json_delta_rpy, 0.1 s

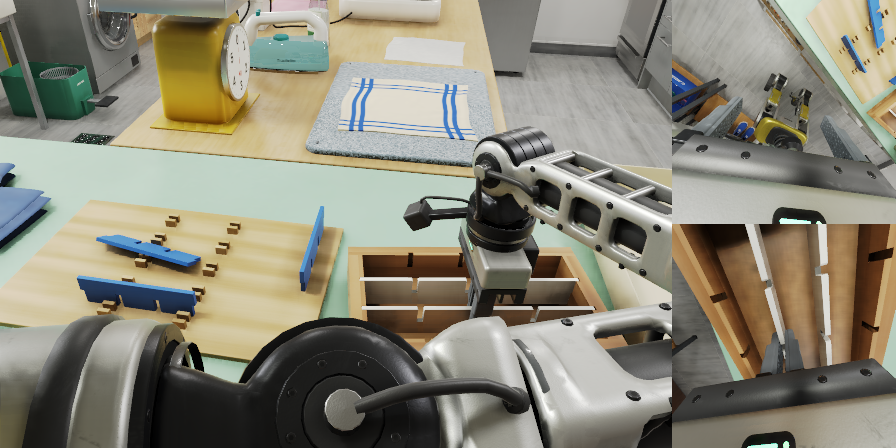R 345 -429 43, 1 1 -100, 99 -11 0, 5. L 259 170 355, 0 0 -100, 29 -96 0, 110. Camera -95 -202 505, 81 -10 -58, -12 -99 1

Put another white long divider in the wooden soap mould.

{"right": {"grip": 0.21}}
